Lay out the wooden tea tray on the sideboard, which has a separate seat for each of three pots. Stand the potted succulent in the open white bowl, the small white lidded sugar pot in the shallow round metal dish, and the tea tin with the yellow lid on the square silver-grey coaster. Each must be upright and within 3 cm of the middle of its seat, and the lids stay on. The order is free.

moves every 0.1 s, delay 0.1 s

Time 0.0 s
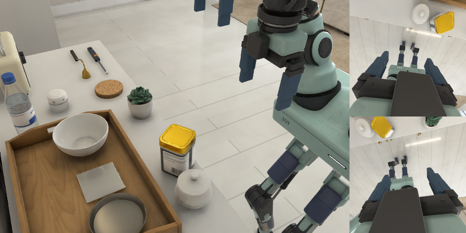C539 R521573438500600500453500588094e572540486 L541586376500600500453500588094e614543377

hold
R498506497499498502500
R495515492497496505500
R491527485495492509500
R488537478492489513500
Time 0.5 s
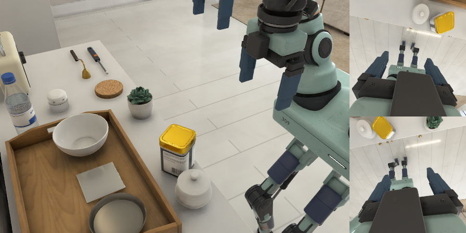C539 R520576436497600498451500587094e573540487 L541586376500600500453500588094e614543377

R486544473490487515500
R485548471488486516500
R484550470487486516500
R484550469486485515500
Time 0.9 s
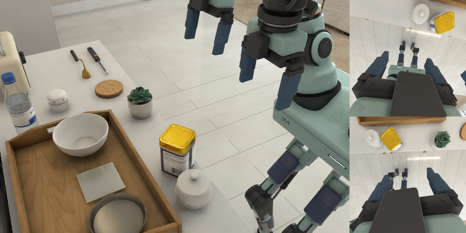C539 R515590428482598487440500580094e576539490 L541586376500600500453500588094e614543377

R485549469486485515500
R486549468485485514500
R486549469484486514500
R486549468483486513500
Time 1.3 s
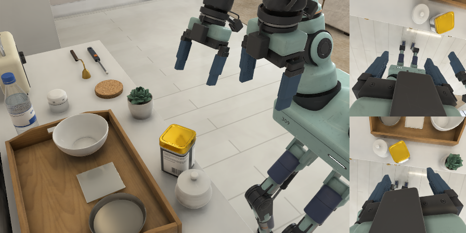C539 R510606418470590469427500569094e577539492 L541586376500600500453500588094e614543377

R487548469483486512500
R488545470484486511500
R490540474485487510500
R491533479488490509500
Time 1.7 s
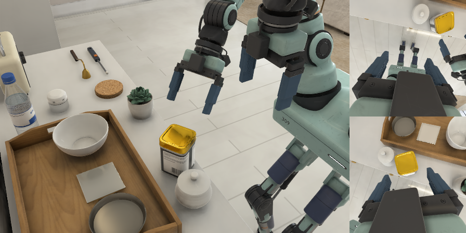C539 R506621408466579448417501556094e572541489 L541586376500600500453500588094e614543377

R492523486491494506500
R495513492495497504500
hold
hold
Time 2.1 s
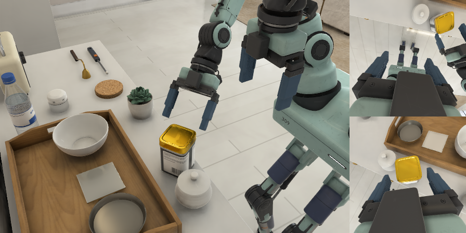C539 R504628404465571439413500550094e564545488 L541586376500600500453500588094e614543377

hold
hold
R496508494
R493516488
R489525481
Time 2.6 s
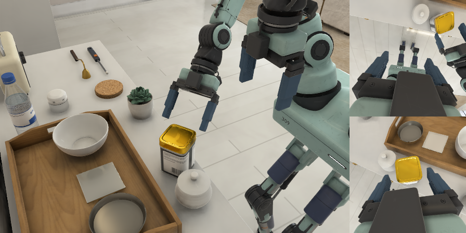C539 R504629403465571439413500550094e563545488 L541586376500600500453500588094e614543377

R487530478
R488529478
R489527480
R491521484500500500500
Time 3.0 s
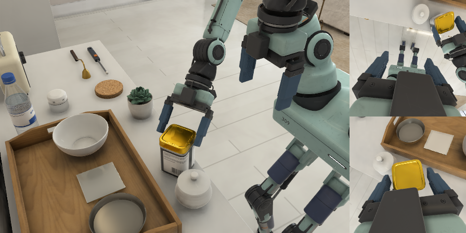C539 R500637397465571439413500550094e555550481 L541586376500600500453500588094e614543377

R493517488
R496510492
hold
hold
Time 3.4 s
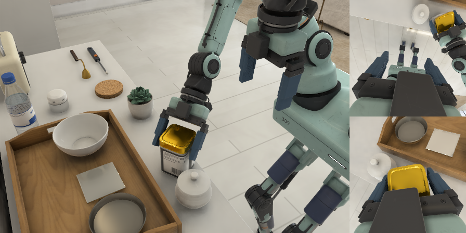C539 R497643392465571439413500549094e551554476 L541586376500600500453500588094e614543377

hold
R500500500500500500460
R500500500500500500460
R500500500500500500490
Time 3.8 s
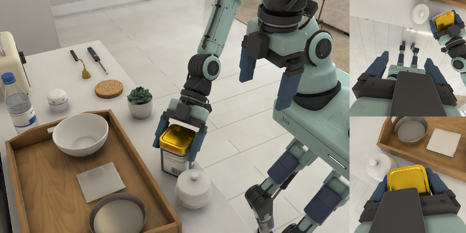C539 R497644392465571439413500550085e550554475 L541586376500600500453500588094e614543377

R500500500500500500490
R500498500500500500490
R500491500
R500481500
R500467500
R500459500
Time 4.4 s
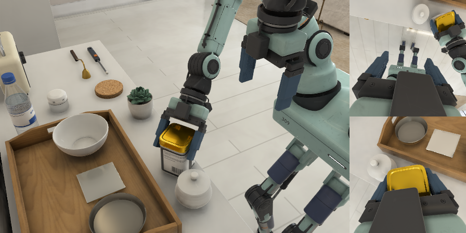C539 R497642392465571439413500550085e551553476 L541586376500600500453500588094e614543377

R500457500
R500463501
R500475500
hold
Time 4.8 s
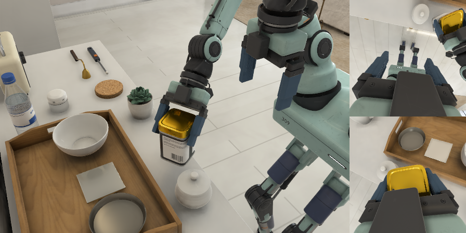C539 R497629392465571439413500550085e557548478 L541586376500600500453500588094e614543377

hold
R500498500
hold
hold
R489499498500503500500
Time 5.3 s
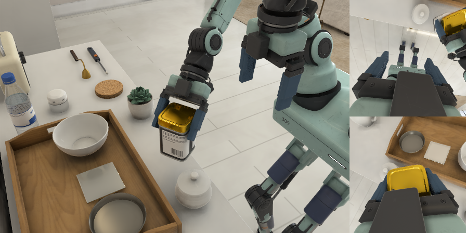C539 R497626392465571439413500550085e559547479 L541586376500600500453500588094e614543377

R477500494500506500500
R460500490500510500500
R448501487500514500500
R439500485500517500500
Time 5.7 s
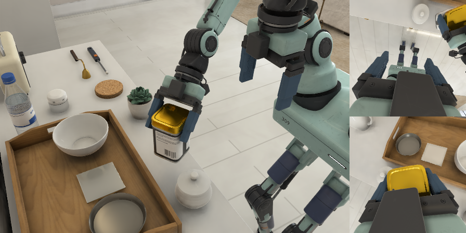C539 R491626391462571440416500554085e557549475 L541586376500600500453500588094e614543377

R435500484500518500500
R433499483500518501500
R433500484500518501500
R434501484500518501500
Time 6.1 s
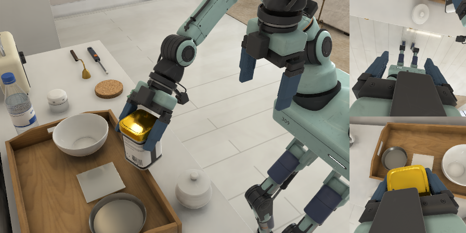C539 R471627386452571449427501569085e551555462 L541586376500600500453500588094e614543377

R438505485500517501500
R449514487500514501500
R462524491500511501500
R478529495
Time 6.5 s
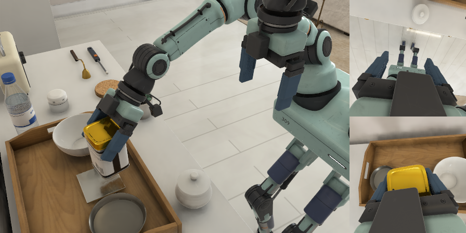C539 R451628382443571458441500581085e545569447 L541586376500600500453500588094e614543377

R488530498
R496525500
R499519500
R500511501
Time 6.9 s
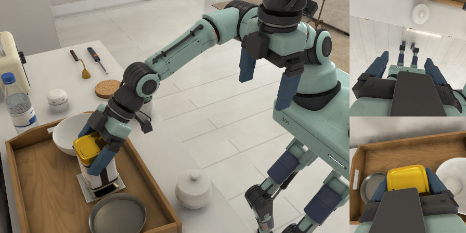C539 R445638380441571462446500584085e541578442 L541586376500600500453500588094e614543377

hold
hold
hold
R500502500500500500514
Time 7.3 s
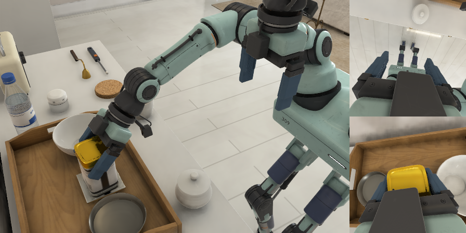C539 R445640380441571462446500584085e541579442 L541586376500600500453500588094e614543377

hold
hold
hold
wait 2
R505491504 L496509500498501503500
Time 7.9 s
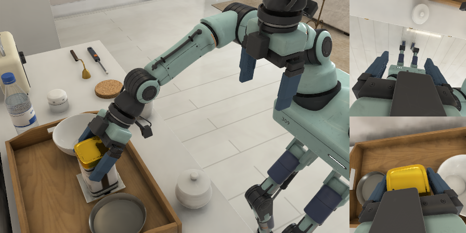C539 R445641380441571462446500584094e541580442 L541586376500600500453500588094e614543377

R511481508 L491519499496502507500
R519465513 L485533498494503512500
R526455518 L481542498492504515500
R531449523500501500500 L478549497491505517500
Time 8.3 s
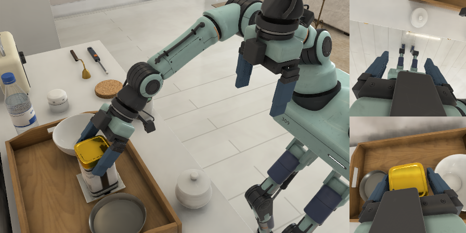C539 R448636382440571462446500584094e543574444 L538591376494600497455500589094e616543376

R533449529500502499500 L476551497491506519500
R533455539500504499500 L475552497491506520500
R532464548500507499500 L475552498491506520500
R529474555501509499500 L475552499491505520500
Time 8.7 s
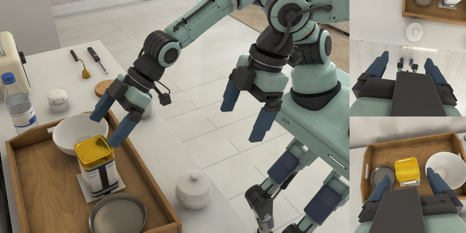C539 R458620390440570462447500585094e553557452 L531607374474596488460500592094e620542375

R526483557501510499500 L476551499492506520500
R521489551500509500500 L477548499493506520500
R517494542500508500500 L479544500494506519500
R510497527 L482538501495505516500
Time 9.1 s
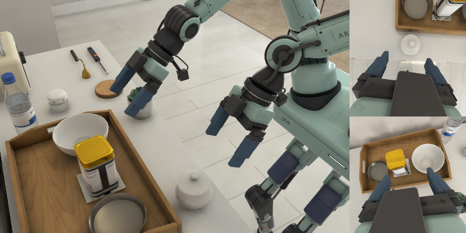C539 R467612407437571469456500590094e565545462 L523623374453587482465501594094e618542375

R505499514 L486531502496504512500
L491520502498503508500
hold
hold
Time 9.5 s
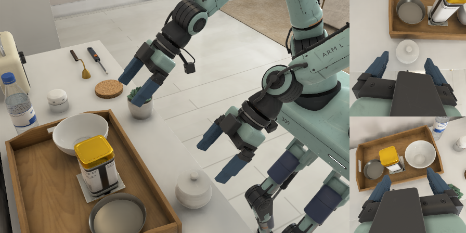C539 R470612414435570471460500591094e568543466 L518634374440577480469500595094e613543378

hold
hold
hold
L495511499
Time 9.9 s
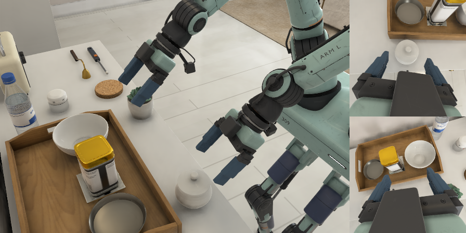C539 R470612414435571471460500592094e568543466 L517635374438576481470500595094e612543379

L490522497
L484534495
L481540493
L481540494
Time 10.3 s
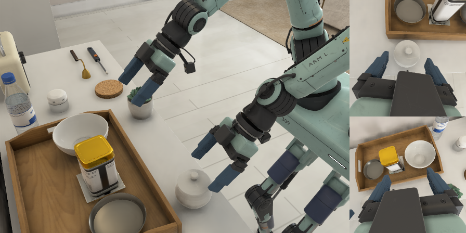C539 R470612414435571471460500592094e568543466 L514641373439576481470500595094e607546380

L483536494
L487529496
L490521497500500500500
L494513498
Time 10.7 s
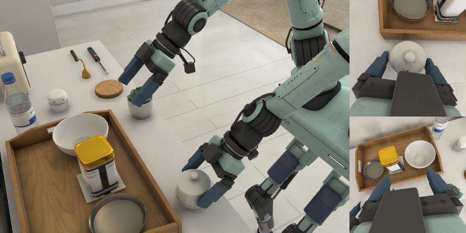C539 R470612414435571471460500591094e568543466 L509653372439577481470500595094e597553380

hold
hold
hold
hold
L500500500500500500460
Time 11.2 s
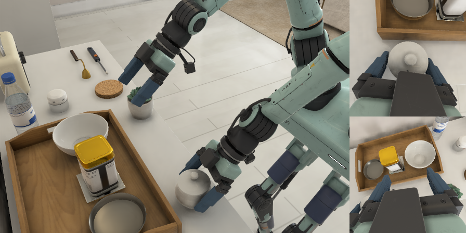C539 R470612414435571471460500591094e568543466 L508655371439577480470500595094e594555379

L500500500500500500460
L500500500500500500460
L500500500500500500490
L500495500500500500490
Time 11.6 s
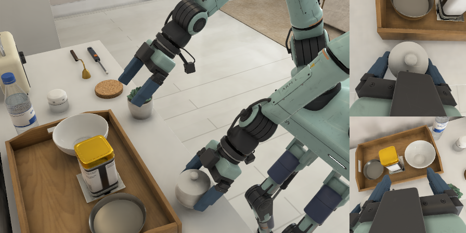C539 R470612414435571471460500591094e568543466 L508655371439577480470500595087e594555379

L500485500500500500490e506491511
L500471500e513484517
L499456500e521479512
L499450501
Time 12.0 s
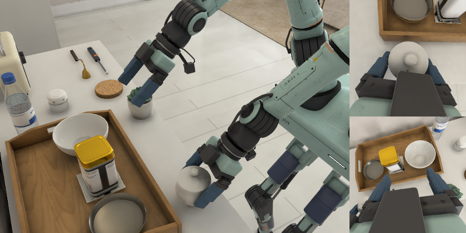C539 R470612414435571471460500591094e568543466 L508650371439577480470500595087e596553381

L500453501
L501465501
hold
hold
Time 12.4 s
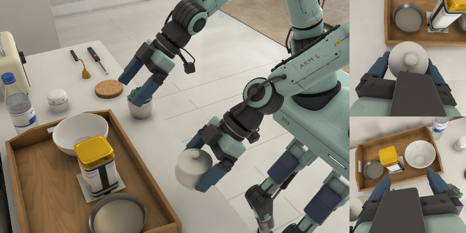C539 R470612414435571471460500591094e568542466 L508637371439577480469500595087e603548380

hold
hold
hold
L489499495
L476500490
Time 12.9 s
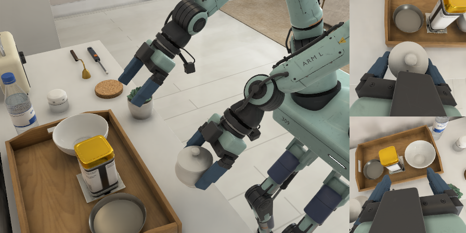C539 R470612414435571471460500591094e568543466 L508636371439577481470500595087e605547380

L459502482
L446503478
L438503474
L434503473
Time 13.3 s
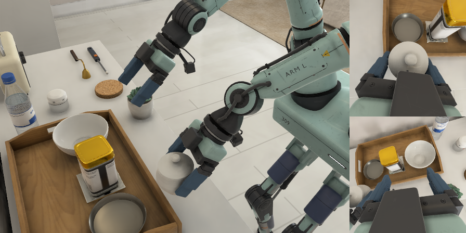C539 R470612414435571471460500592094e568542466 L495636366439577480469500595087e597553377

L434504472
L436506473
L446515476
L457524481
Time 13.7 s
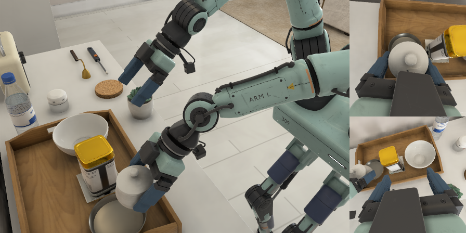C539 R470612414435571471460500592094e568542466 L473638358439577481470500595087e583571372

L473531487
L485532493
L494527498
L498520500
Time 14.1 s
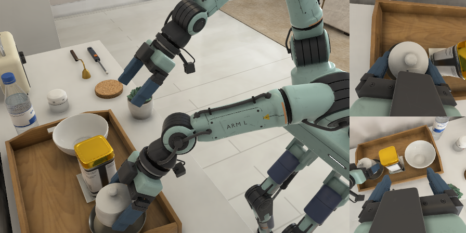C539 R470612414435571471460500591094e568543466 L464648354439577481470500595087e574588373

L500511500
hold
hold
L500500500
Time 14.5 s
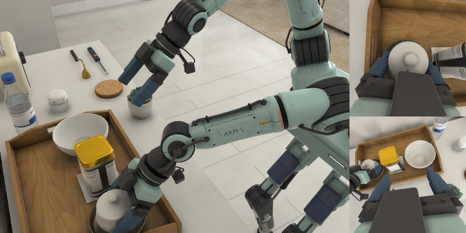C539 R470612414435571471460500591094e568543466 L464652354439577481470500595087e573591373

hold
hold
hold
L500501500500500500514
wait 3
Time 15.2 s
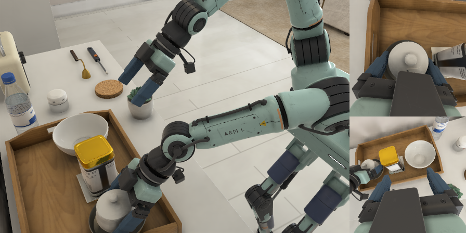C539 R470612414435571471460500591094e568542466 L464652354439577481470500595094e573591373

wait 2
R502504510500501499500 L505491502
R504509521 L510481504
R507515536501502498500 L517465506
R510520546501503498500 L524454509
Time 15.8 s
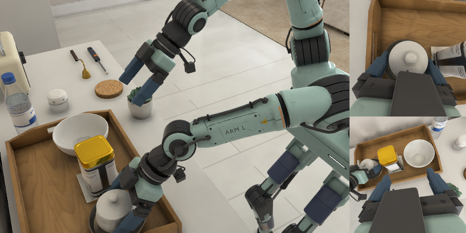C539 R470613417435571472460500592094e568542467 L465650354439577481470500595094e574588373

R511524554502504497500 L531448511
R512526557501504497500 L536447512
R512526559501504497500 L540452513
R512526559501504497500 L541458514e540454499
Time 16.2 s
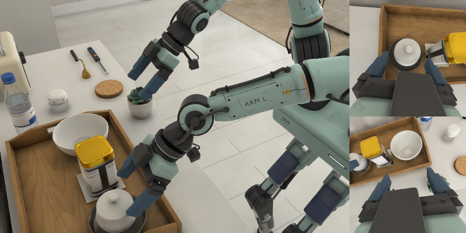C539 R474620432436573475464500593094e570541475 L474635357438576480470500595094e583571372

R511525556501504497500 L538467514e537462499
R510523551501503497500 L533476511
R508520543501503497500 L521485507
R507516535 L511493504
